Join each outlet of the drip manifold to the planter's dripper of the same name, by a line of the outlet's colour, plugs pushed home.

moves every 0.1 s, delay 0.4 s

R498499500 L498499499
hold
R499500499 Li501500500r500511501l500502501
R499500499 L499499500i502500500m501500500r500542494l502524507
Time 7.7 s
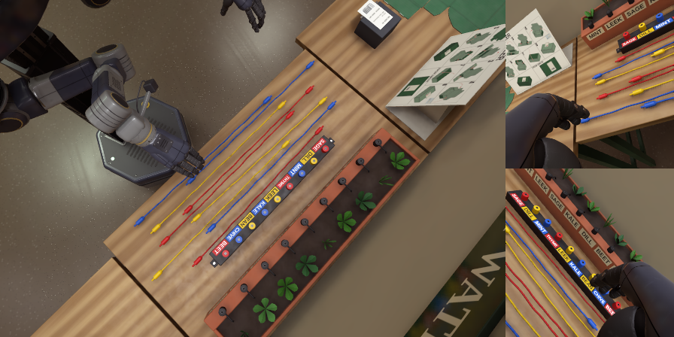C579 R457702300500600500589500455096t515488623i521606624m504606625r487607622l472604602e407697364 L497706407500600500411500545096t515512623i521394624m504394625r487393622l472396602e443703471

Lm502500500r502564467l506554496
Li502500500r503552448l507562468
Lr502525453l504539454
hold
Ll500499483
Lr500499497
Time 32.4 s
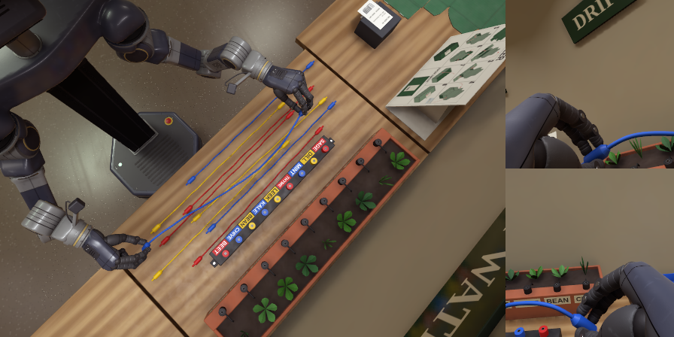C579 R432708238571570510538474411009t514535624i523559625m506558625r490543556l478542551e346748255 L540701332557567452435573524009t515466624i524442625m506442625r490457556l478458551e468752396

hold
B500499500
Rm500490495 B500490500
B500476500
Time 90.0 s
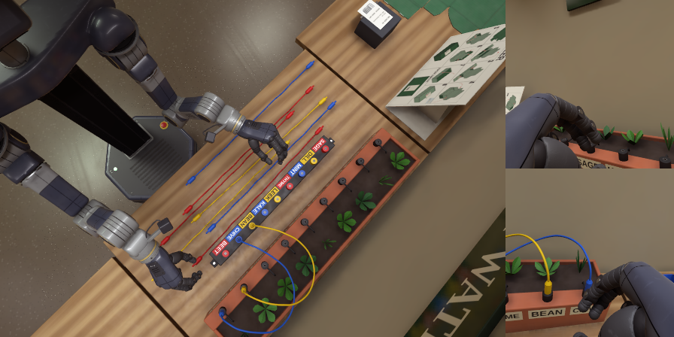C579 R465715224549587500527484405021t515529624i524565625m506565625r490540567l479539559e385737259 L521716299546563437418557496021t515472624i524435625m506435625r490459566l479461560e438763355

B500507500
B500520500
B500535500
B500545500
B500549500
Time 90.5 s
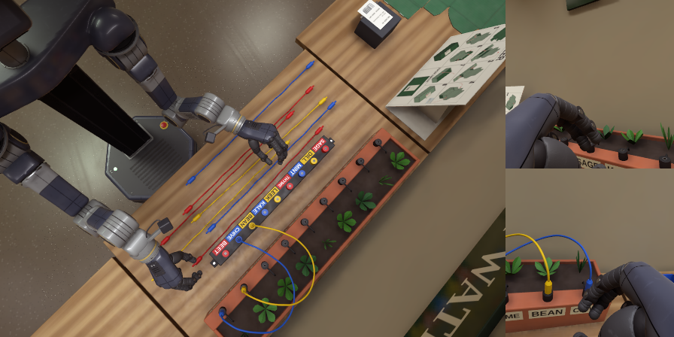C579 R465715224549587500527484405021t515529624i524565625m506565625r490540567l479539559e385737260 L521716299546563437418557496021t515472624i524435625m506435625r490459566l479461560e439763356

B500545500
B500534500
B500518500
hold
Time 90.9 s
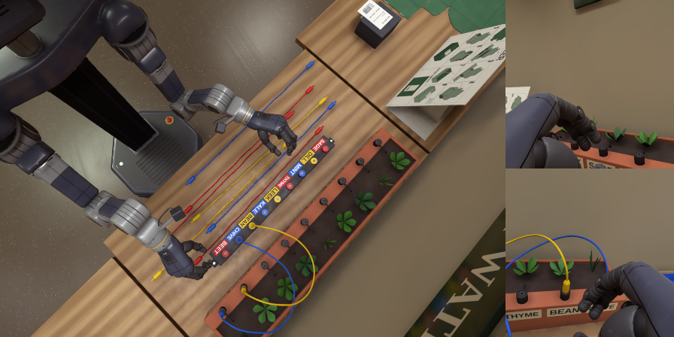C579 R477715236549587500527484405021t515529624i524565625m506565625r490540567l479539559e398737273 L533716310546563437418557496021t515472624i524435625m506435625r490459566l479461560e452763369

hold
L497499498500500500500
hold
hold
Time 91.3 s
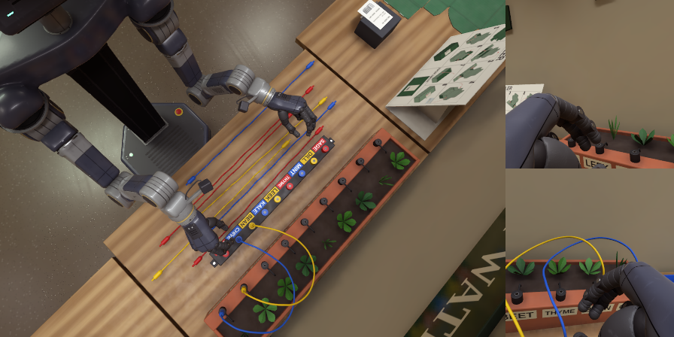C579 R486715246549587499527484405021t515529624i524565625m506565625r490540567l479539559e405737280 L543716320546563437417556496021t515472624i524435625m506435625r490459566l479461560e459763376

L501500503
hold
hold
R491502504498497500500 L503499510503502498500
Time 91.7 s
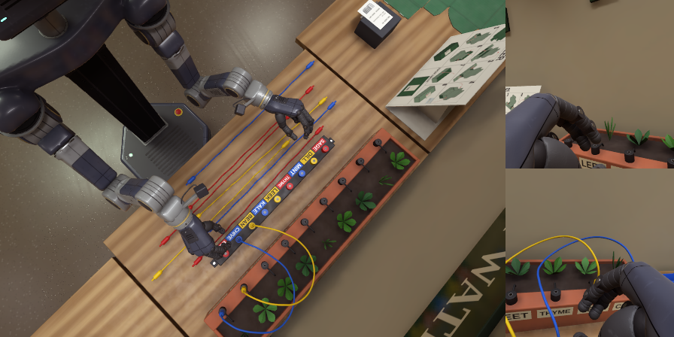C579 R485715244549587500527484405021t515529624i524565625m506565625r490540567l479539559e405737279 L541716318546563437417556496021t515472624i524435625m506435625r490459566l479461560e458763375

R484506510496494501500 L509500523507505496500
R477512516494491502500 L514504536512508496500
R471516520492489503500 L518507546517510497500
R467520520491488504500 L519510549520511499500
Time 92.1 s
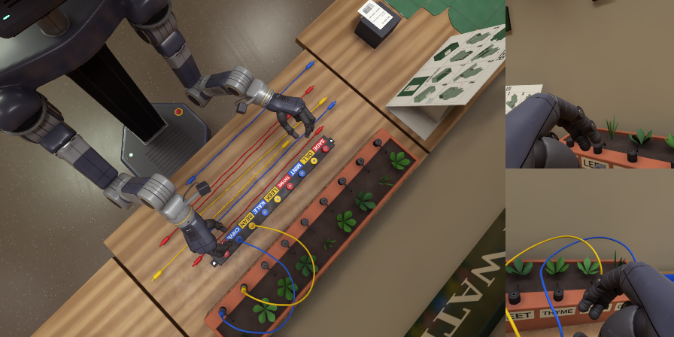C579 R485715245549587500528484405021t515529624i524565625m506565625r490540567l479539559e404738280 L542716319546563437418557497021t515472624i524435625m506435625r490459566l479461560e459763376

R468522520492487505500 L518513548522511502500
R471522518493488506500 L516516544524510505500
R474522516493490508500 L514518541524510507500
R478522514494492512500 L512519537524510508500
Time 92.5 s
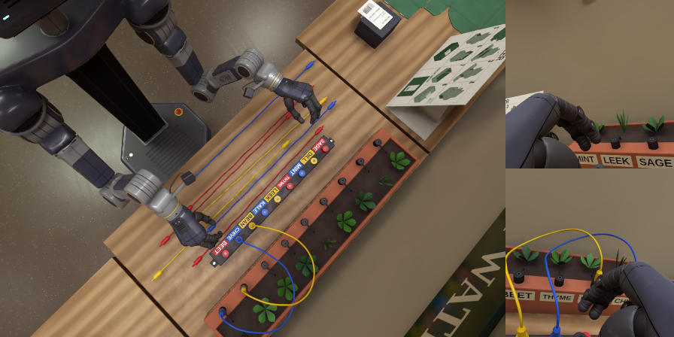C579 R474721252546589497542475413021t515529624i524565625m506565625r490540567l479539559e393749283 L549719336542573446422559519021t515472624i524435625m506435625r490459566l479461560e468761383

R480521513495493515500 L511520534523509509500
R482523513496494520500 L510523533521508510500
R484526513497496523500 L508527532519507510500
R485529512498498520500 L505534531514506507500
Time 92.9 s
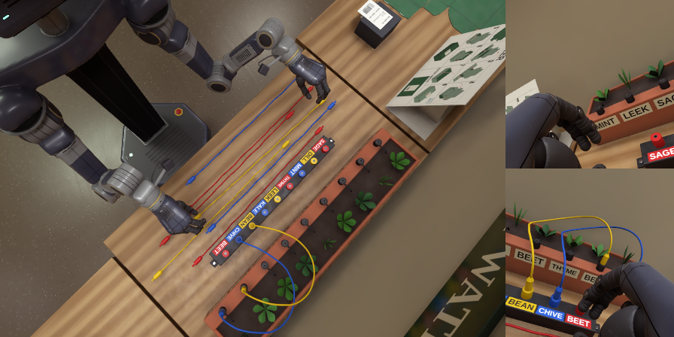C579 R461732260537593494559472424021t515529624i524565625m506565625r490540567l479539559e384757288 L556728356528591470423540550021t515472624i524435625m506435625r490459566l479461560e481753389

R486532511499499515500e491506505 L502539529509504504500
R489528509500499508500 L498535520504501502500
R492520505 L496525510
R495510502 L497512504
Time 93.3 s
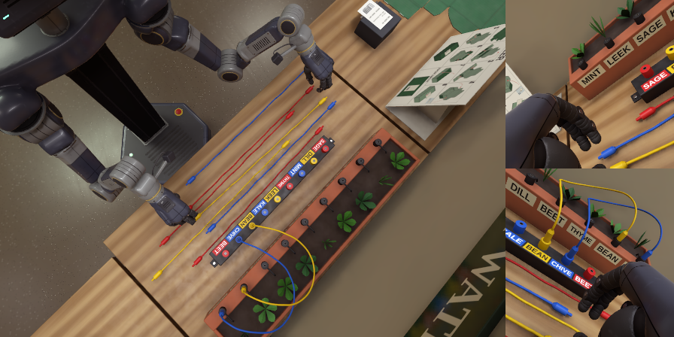C579 R453743265508599490571487430021t515529624i524565625m506565625r490540567l479539559e383758288 L561740372513599497427511567021t515472624i524435625m506435625r490459566l479461560e487749396

R498503500500500500500 L498503501
hold
hold
hold
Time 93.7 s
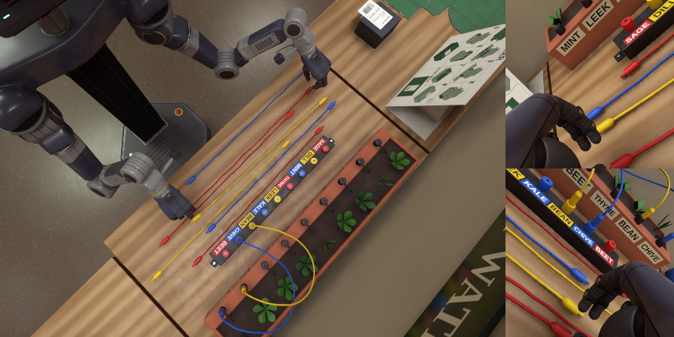C579 R449754269498600490572495431021t515529624i524565625m506565625r490540567l479539559e378761292 L560754380509600503428505569021t515472624i524435625m506435625r490459566l479461560e481754398

hold
L498498499
L498497499
hold
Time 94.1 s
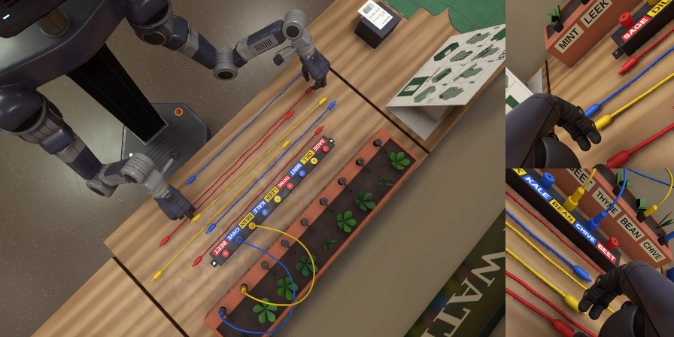C579 R449754269498600490572495431021t515529624i524565625m506565625r490540567l479539559e378761292 L560754380510599503428505569021t515472624i524435625m506435625r490459566l479461560e481754398

hold
hold
R499508499500501500500 L500510499500501500500
R499516497500502500500 L500522499
R500519497 L500524499500501500500
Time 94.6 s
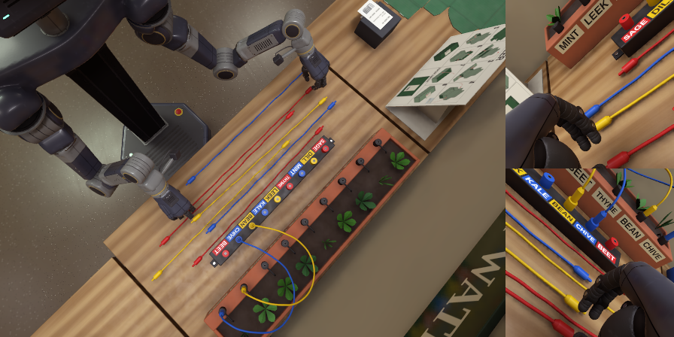C579 R449754269498600490572495431021t515529624i524565625m506565625r490540567l479539559e378761292 L560754380510599503428505569021t515472624i524435625m506435625r490459566l479461560e481754398

R500519499500501499500 L500519499500501500500
R499516500 L499515499
R498511500 L499511500
R498507500 L499506500
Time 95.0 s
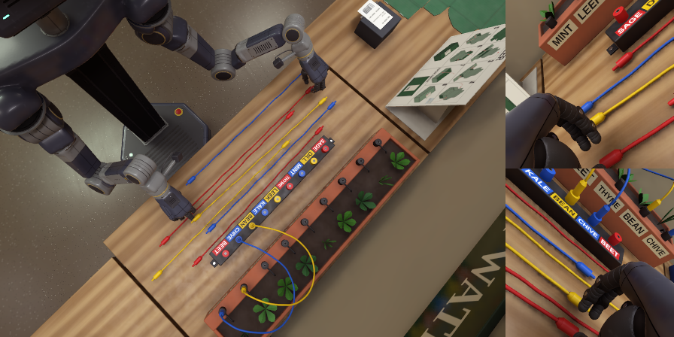C579 R449760268497600491571495430021t515529624i524565625m506565625r490540567l479539559e375763295 L561761379510600502429505570021t515472624i524435625m506435625r490459566l479461560e478756398

R499503500 L499503500
R497501502
R495501504
R495501504
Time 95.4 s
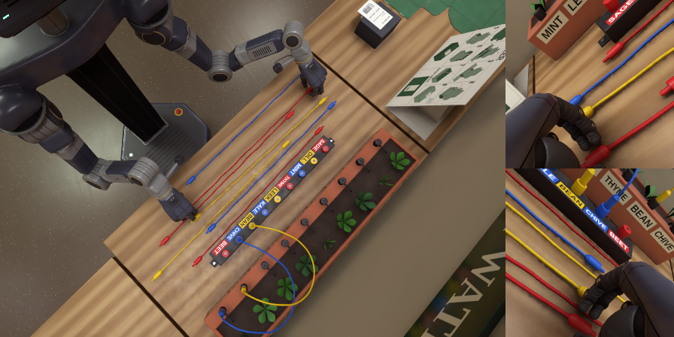C579 R449765268498600490571495429021t515529624i524565625m506565625r490540567l479539559e372765299 L561767379509600502429505571021t515472624i524435625m506435625r490459566l479461560e476758398

R496501503
R497502501
R498502500 Lt501500501
R499501500
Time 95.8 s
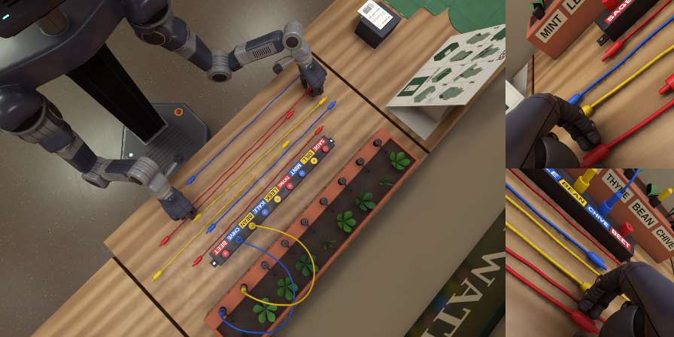C579 R448766269498600490571495429021t515529624i524565625m506565625r490540567l479539559e371766301 L561767379509600502429505571021t515471624i524435625m506435625r490459566l479461560e476758397

hold
Rt500503500i500496500m500496500 Lt501495500i500503500m500504500
Rt500504500m500495500 Lt500494500m500505500
Ri500495500m500495500 Lt500493499i500504500m500505500
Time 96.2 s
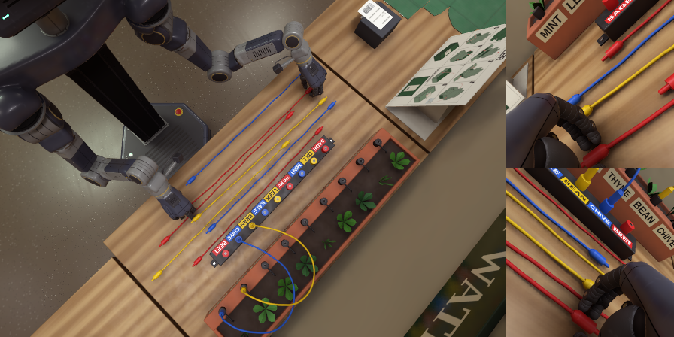C579 R448767269498600490571495429021t515529624i524565625m506565625r490540567l479539559e370766302 L561767379509600503429505571021t515471625i524435625m506435625r490459566l479461560e476758397

Rt500504500i500495500m500495500 Lt500494500i500504501m500505500
R499500500t500504500i500495500m500495500 Lt500499500m500501500
Rt500499500i499500500m500495500 Lt500496499i500501500m500502499
Rt500504499i499498499m500498499r500501499 Lt501488496i499504498m499505497r500500498l500500498
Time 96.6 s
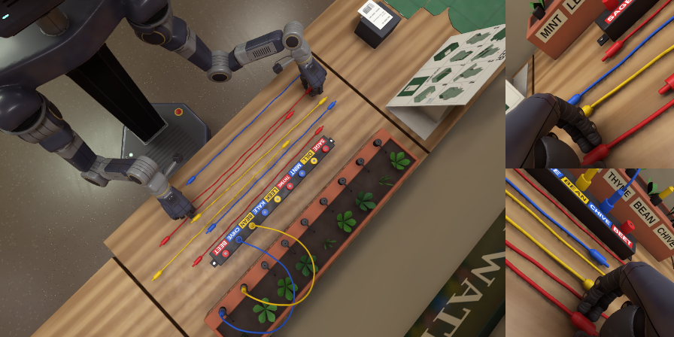C579 R448767269498600490571495429014t515531624i524561625m506560625r490540567l479539559e370766302 L561767379509600503429505571013t515467625i524438625m507439626r490459566l479461560e476758397

Rt501512496i499494498m500496497r500500498l500500498 Lt502481493i499507497m499509496r500500497
Rt502520493i499491497m500493496r500500497 Lt502479492i498508497m499510496l501500497
Rt502520493i499491497m499492496r500500497l501500497 Lt502479492i499509496r500500497l501499497
Ri498490496m499491496r500500497 Lm500511496r500500497
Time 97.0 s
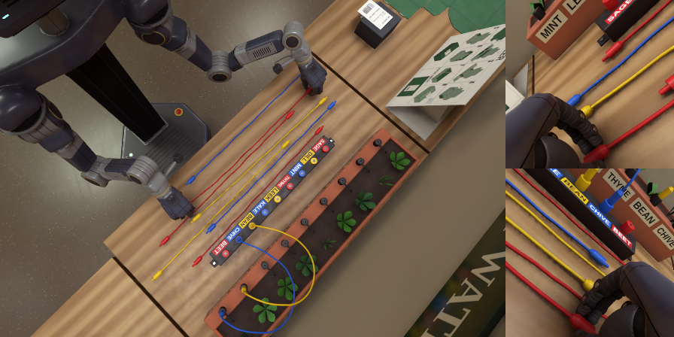C579 R448767269498600490571495429012t515531625i523559626m506557626r490540566l479539559e370766301 L561767379509600502429505571011t515466625i524440626m506440625r490459566l479461559e476758397

Rr500500497l501501497 Lt502481493i499510497l500500498
Rr500500497 Lr500500497l500500498
Rr500500497l500500498
Rr500500497l500500498 Lr500500497l500499498
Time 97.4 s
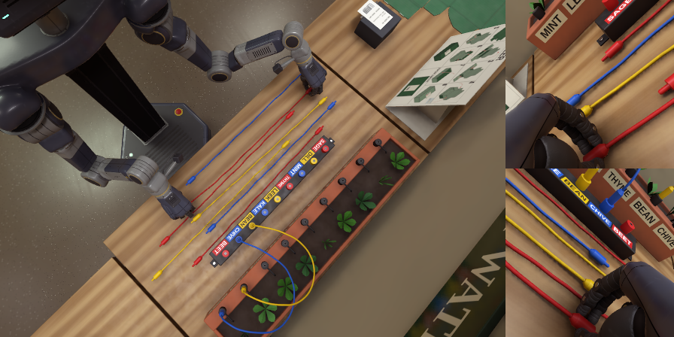C579 R448767269498600490571495429009t515534624i524558625m506557625r490540563l479539557e370767302 L561767379509600502429505571009t515464624i524440625m506441625r490459562l479460556e476758397

R499498500 L498498500
R500490501 L498488499
R501479501t502519493r499501498l500501498 L498474497r499499498l500499498
R502467501499501497500 L498458494499499499500
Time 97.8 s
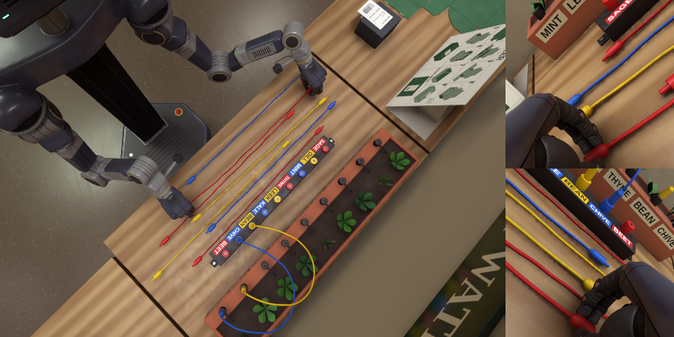C579 R448767269498600490571495429009t515533624i524558625m506557625r491540559l479540554e370767302 L561767379510600502429505571009t515465624i524440625m507441626r491460559l479460553e476758397

R503458501500502493500 L497447491498498500500
R503455500500503486500 L497443490496494500500r500498499
R502457499501504479500r500502499l500501499 L498445488494490499500
R501461498502506475500 L498450487492488499500
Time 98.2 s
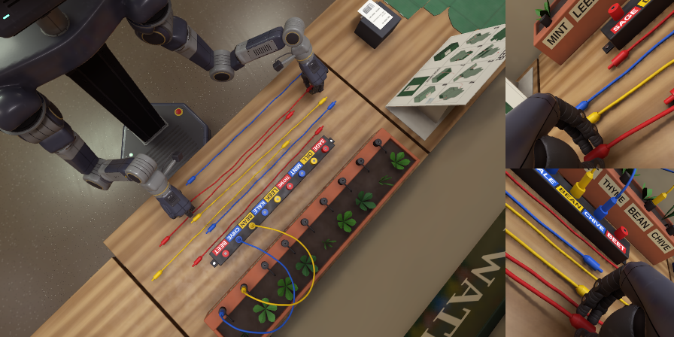C579 R449758269500599490570493429009t515533624i524558625m506557625r490540557l479541552e375764297 L561756378510599502429506570009t515465624i524440625m507441626r490459557l478459551e480755397

R501464497504507473500e493504505 L499454487491486499500
R503464495506508473500e495503503 L501454484489484498500
R505463493507508475500 L502453479487482497500
R508461491509508476500 L504453473486481497500
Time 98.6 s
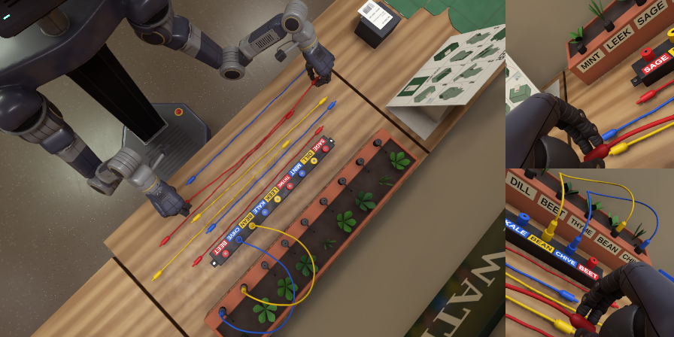C579 R451739269528596490560475424009t515534624i524558625m506557625r490542556l478542551e378762294 L560733372511599495420512559009t515465624i524440625m507441626r490457556l478459551e490746394

R511460488510509477500 L507455467485481496500
R514461483511510480500 L510461461484481495500
R516463480511510483500 L513469455483482495500
R519468476511510484500 L515478450483484495500
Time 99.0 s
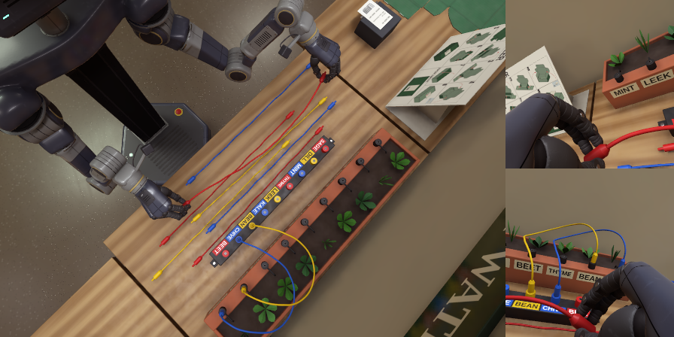C579 R456722266561579494538464415009t515534624i524558625m506557625r490542556l478542551e379762294 L562712362518596479408524532009t515465624i524440625m507441626r490457556l478459551e496737386

R521474471511510485500 L516486447483485494500
R523481467510510487500 L513492445482486494500
R525486465509511488500e515486493 L507497444482488494500e485506477
R527490463508511488500 L498502443481489494500
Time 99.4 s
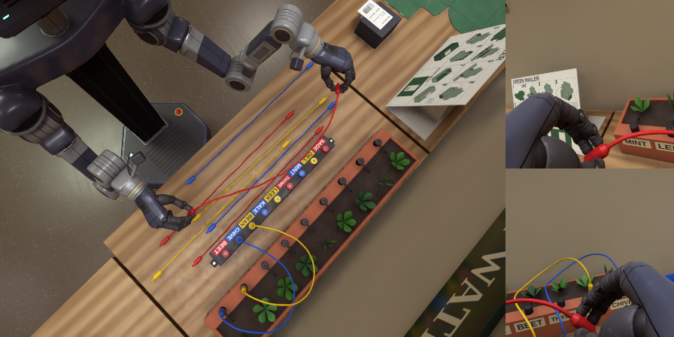C579 R464705257580560494514471405009t515534624i524558625m506557625r490542556l478542551e389755288 L568698342531587463406534500009t515465624i524440625m507441626r490457556l478459551e496732373

R528494463507510489500 L490507444479490494500
R529498463505509489500 L479514449478493495500
R530502464504509488500 L470520455477495496500
R532511470502509488500 L464526461476496497500
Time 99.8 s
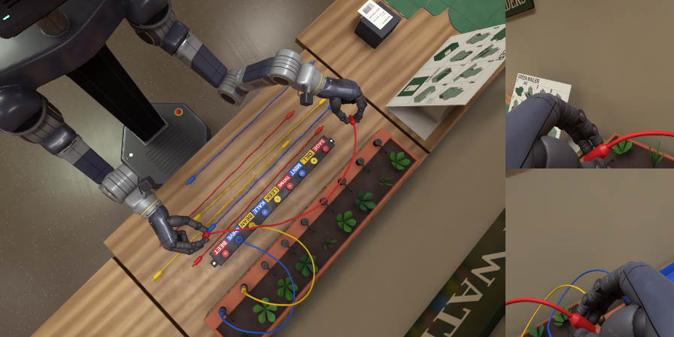C579 R476698241589545488495485401009t515534624i524558625m506557625r490542556l478542551e396749285 L572696316547571448411537472009t515465624i524440625m507441626r490457556l478459551e488734362

R532520477501508488500 L461531466475497498500
R531531487499506488500 L461536474473500499500
R530538496498505489500e501509514 L463542481473502500500
R530541503498503492500e502506513 L467548492478503501500
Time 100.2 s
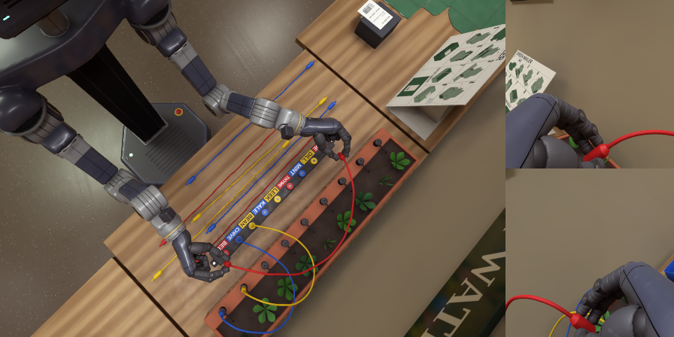C579 R490699224593529479480494402009t515534624i524558625m506557625r490542556l478542551e402745286 L560704294555547432417529453009t515465624i524440625m507441626r490457556l478459551e473745357

R529541505499502494500e505502512 L472552500483503502500t503480493m498511495
R522541505499501496500 L478554504488502502500
R514542504 L483553504493501501500
R506535502500500499500 L490543503
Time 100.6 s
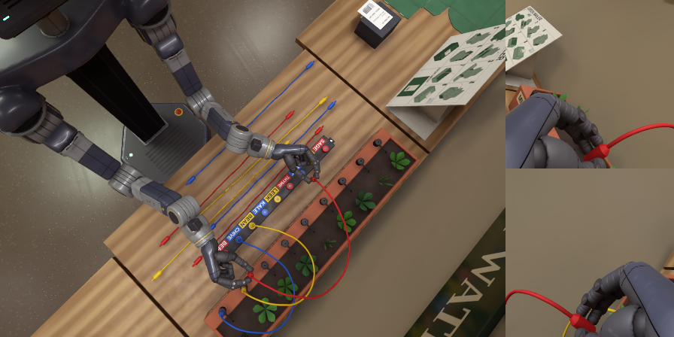C579 R504713220595514472472496404009t515534624i524558625m506557625r490542556l478542550e403748292 L544721285554519418416510447009t515465624i524440625m507441626r490457556l478459551e456760365

R500525501 L495530501
R499512501 L498515501
L499504501
hold
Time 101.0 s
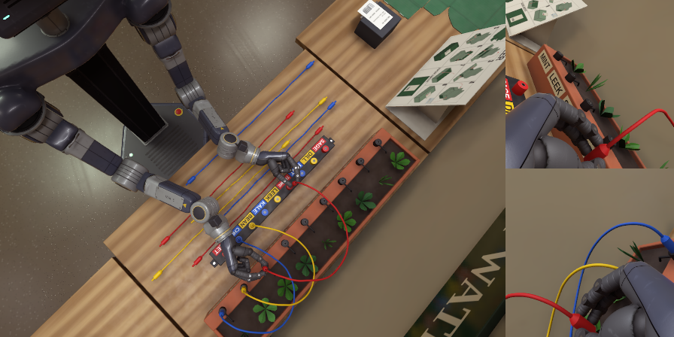C579 R512731222595511471471496404009t515534624i524558625m506557625r490542556l478542551e404749295 L536744287552510415415502448009t515465625i524440625m505442626r490457556l478459551e447767377

hold
hold
hold
L500499501
